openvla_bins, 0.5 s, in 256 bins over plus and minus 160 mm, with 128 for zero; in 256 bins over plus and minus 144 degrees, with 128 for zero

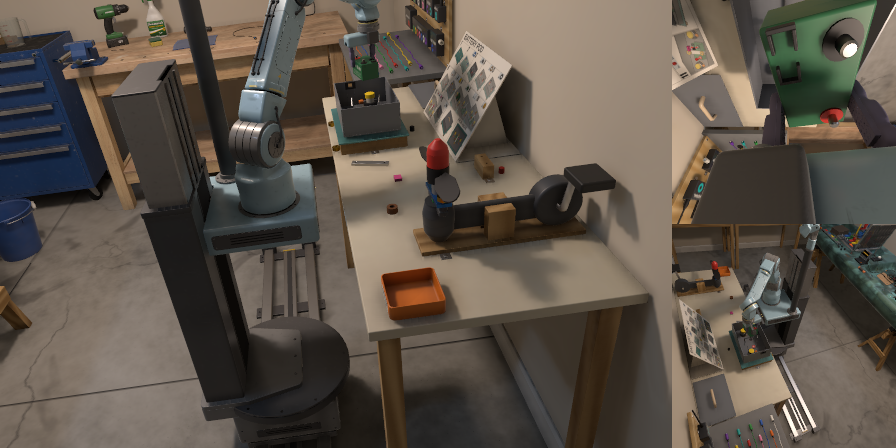R 111 -523 1740, 11 84 53, -94 26 -21, 54. Base. Camera 1539, -11 -85 -52

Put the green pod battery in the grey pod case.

134 191 164 129 136 133 159 128 128 128
